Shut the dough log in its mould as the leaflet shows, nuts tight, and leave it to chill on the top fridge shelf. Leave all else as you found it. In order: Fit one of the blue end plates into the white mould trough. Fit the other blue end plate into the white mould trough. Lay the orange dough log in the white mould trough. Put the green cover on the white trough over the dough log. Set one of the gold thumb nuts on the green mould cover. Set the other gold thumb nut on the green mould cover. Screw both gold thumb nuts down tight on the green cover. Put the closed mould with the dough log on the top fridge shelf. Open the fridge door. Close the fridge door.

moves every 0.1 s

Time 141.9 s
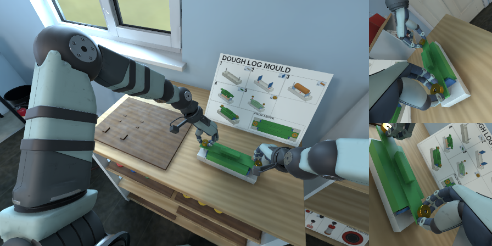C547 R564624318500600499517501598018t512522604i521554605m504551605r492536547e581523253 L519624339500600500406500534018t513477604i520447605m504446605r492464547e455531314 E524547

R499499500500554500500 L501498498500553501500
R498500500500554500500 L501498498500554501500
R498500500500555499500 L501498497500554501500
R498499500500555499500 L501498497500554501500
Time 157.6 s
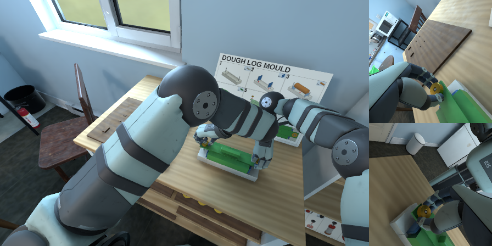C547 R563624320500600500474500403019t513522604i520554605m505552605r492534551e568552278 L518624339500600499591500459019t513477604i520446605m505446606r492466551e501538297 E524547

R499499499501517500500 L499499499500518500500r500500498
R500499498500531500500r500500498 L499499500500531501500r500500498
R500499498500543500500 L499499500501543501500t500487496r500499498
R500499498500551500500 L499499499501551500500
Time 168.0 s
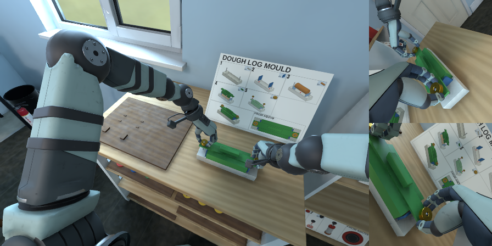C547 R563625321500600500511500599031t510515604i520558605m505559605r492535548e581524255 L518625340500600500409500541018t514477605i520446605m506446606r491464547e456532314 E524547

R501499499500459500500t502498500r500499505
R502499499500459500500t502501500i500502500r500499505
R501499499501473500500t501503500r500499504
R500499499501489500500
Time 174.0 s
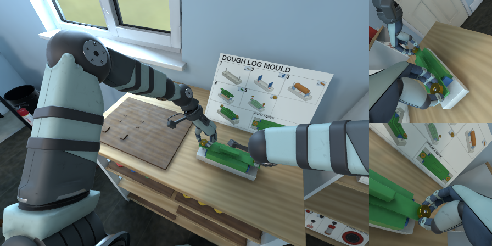C547 R564624320501600499572500569016t510523604i521553605m505551605r491536547e562525264 L518625340500600500409499541018t513477605i520446605m506446606r491464547e456532315 E524547

hold
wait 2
R500499499500500500500
hold
hold
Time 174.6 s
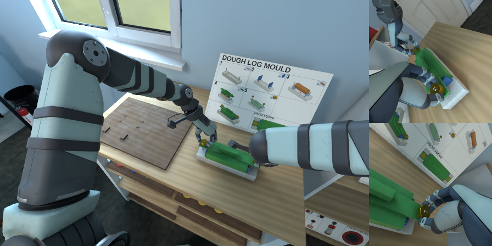C547 R564624320501600499571500570016t510523604i521553605m505551605r491536547e563524263 L518625340500600500409500541018t513477605i520446605m506446606r491464547e456532314 E524547

hold
Rt511520493m500494497 Lt500483495
R499500500t506510498i498494498m500497499 Lt500492498i499503499m500504499
R499500500501502501500t501500500i500501500m499500500 Lt499500500i500499500m500500501
R499500500t501499500m500501500 Lt500501500m500499500
Ri500501500 L500500499500499500500i500499500
R499500499500500500500t502500500i500501500m500501500 Lt499500500i500499500m500499499
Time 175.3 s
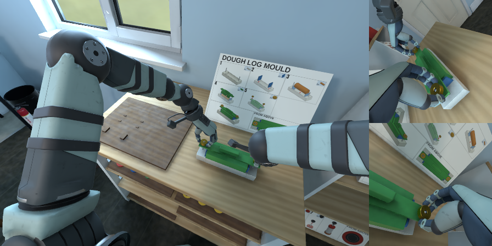C547 R564624321500600500572500569020t508521604i521555605m505552605r491536547e563525263 L518625340500600500408500540022t513480605i520445605m506445606r491464547e456532314 E524547

R499500499500498500500t502499500i500502500m500502500 L500499499500498500500t499501500i500498500m500498500
R500499499500489500500t502495500i500505500m500506500r500500501 L500499499500489500500t499505499i500495500m500494499r500500501
R500499499500478500500t503493500i499507500m500511500r500499504 L500499499500478500500t500506499i500493500m500492499r500501504
R501499498500464500500t503496500i499505500r500497505 L500499499501464500500t500503499i500496500m500495499r500502505
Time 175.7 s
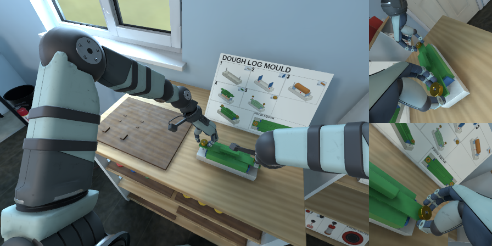C547 R564624320501600499560500580030t511516604i521560605m505559605r491536548e567524261 L518625340499600500403500525031t512483605i520440605m506439605r491464548e454530313 E524547

R501499498500453500500t502500500m500504500r500498506 L500499499501453500500i500498500m500498500r500502506
R502499498500450500500 L501499498501449499500
R502499499500450501500m500499500r500500503 L501499498501450499500r500501503
R501499499500450501500 L501499499501450499500
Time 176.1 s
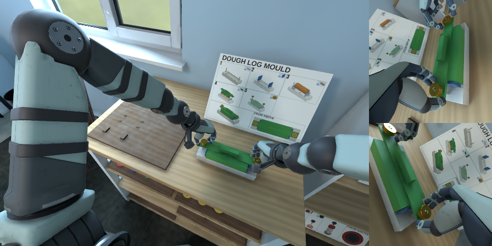C547 R564625321501600499493501600034t512516604i520562605m505563605r491534554e587525252 L518625340499600500411499454033t512484604i520438605m506437605r491466554e454523307 E524547

R501499500500450501500 L501499500500450499500e537489484
R501499499500448501500r500500501 L500499500500449499500e537499492
R500500499500448500500 L500499499501448499500e544504492
R500500499501456500500 L500499499501447499500
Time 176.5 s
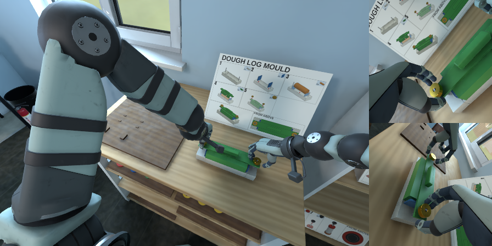C547 R564624321501600499426501568033t513516604i520562605m505563605r491534555e595532252 L518625340500600500466500406033t512484604i520438605m506437605r491467555e470521302 E524547

R499500499500467500500 L500499499500448500500
R500499498500481500500 L500500498500456500500
R499499499 L500500498500467500500
L499500498500480500500
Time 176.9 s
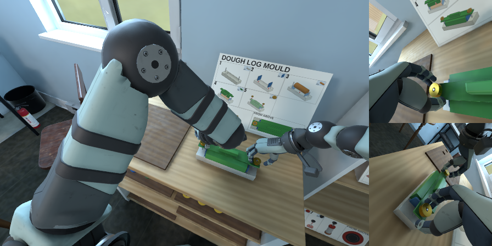C547 R564624320501600500409501541033t513516604i520562605m505563605r491534555e593535255 L517624340499600500530500404033t512484604i520438605m506437605r491467555e487525297 E524547

L499500499500492500500
R498499500500500500500
hold
Ri500499500 Lt500499500i500501500m500501500
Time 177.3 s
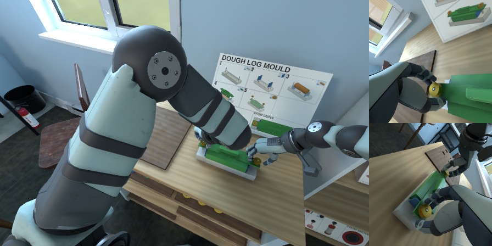C547 R564624321501600500409501541033t513516604i520562605m505563605r491534555e594535255 L518625340499600500536501407033t512484604i520438605m506437605r491467555e489526296 E524547

R498500499t500504500i500495500m500496500 L499499499t500496500i500505500m500504500
R496500500i500495500 L498499500500500499500m500505500
R495499500500500501500t500504500i500495500m500495500 Lt500496500i500505500m500505500
R497499500t500504500i500494500m500496500 L498499500t500496500i500505500m500505500
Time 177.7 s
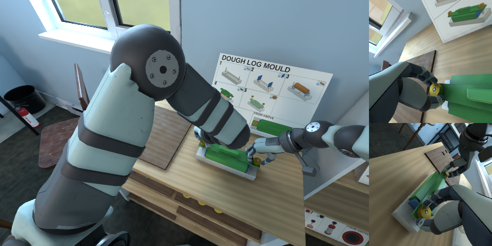C547 R563625321500600500409500541025t513520604i520556605m505558605r491534555e594535256 L517624340500600500536500407024t513480604i520444605m506443605r491467555e488525297 E524547

Rt500499500i500495500m500496500 Li500505500m500505500
Ri500494500m500496500 Lt500496500m500505500
Ri499499499m500496500 Lt500495499i499503499m499503499
Ri499500499m500495500 Lt501487497i499506498m499506497r500499498
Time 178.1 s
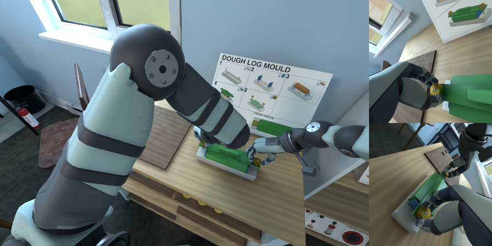C547 R562624321500600500409500541022t513519604i520554606m505553605r491534555e594535256 L517624340500600500536500407020t513479604i520446606m505445606r491467555e488525297 E524547

Rm500495500 Lt502481494i498509497m499509496r500500497
Rt500506499i499496499m500498499
Rt501513497i499492498m500495497r500500498 Lt501481494i498511497m500510496r500500498
Rt502520495i499489497m500492496 Lt501483495i499510497r500500498
Rt502519495i499489497m500491496r500500497 Lt500487496i499507498m500507497r500500498
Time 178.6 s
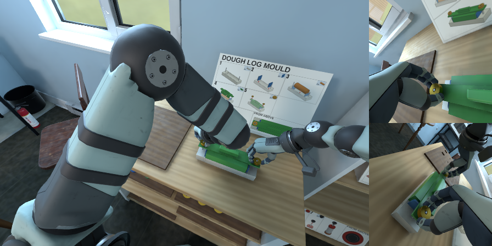C547 R562625321500600500409500541019t512521604i520553605m505552605r491534554e594535255 L517624340500600500536500407018t513477604i520447605m505445605r491466551e488525296 E524547

Rt502516496m500492497 L499499499500501500500r500500498
Rt501512497i498491497m499493497r500500498 L499499499500506500500r500499498
Rr500500498 L499499499500513500500r500499498
Rr500500498 L499499499500517500500
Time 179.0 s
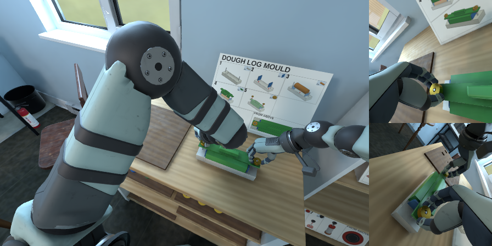C547 R562625321500600500409500541019t512521604i520553605m505552605r491534551e594535255 L517624340500600500528500404018t513477604i520446605m505446605r491465549e486524297 E524547

L499499499500518500500
Rt502513497i499492498m500494498r500501498 L499499499500518500500t499486496i499508498r500499499
L499499500500517500500t498484495i499510497m500508497
L500499499500517500500t497482494r500499499
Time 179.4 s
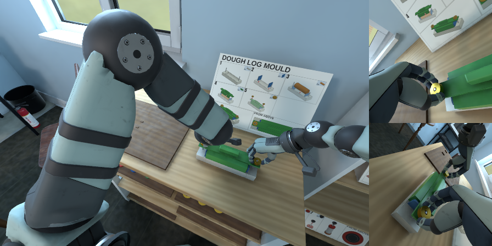C547 R563625321500600500409500541019t512521604i520553605m505552605r491535549e594535256 L517625340500600500502500400018t515477604i520446606m505447605r491465548e481522298 E524547

Rr500501498 L500499499500518500500t497481494i498511496m500508497
L500499499500514499500
L500499499500509499500t496481494e488501507
L500499499500507500500
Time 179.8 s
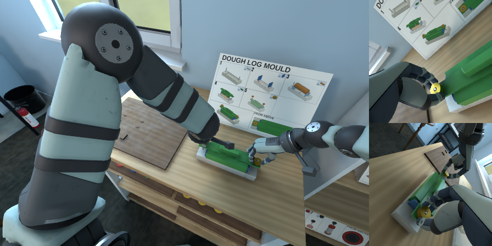C547 R563624321500600500409500541019t512521604i520553606m505552605r491536547e594535255 L517624340500600500483500401017t515477604i520446605m504447605r491464547e475521300 E524547

L500499499500506500500
L499499499500506500500
L499499499501506500500t495481494
L500499499500506500500
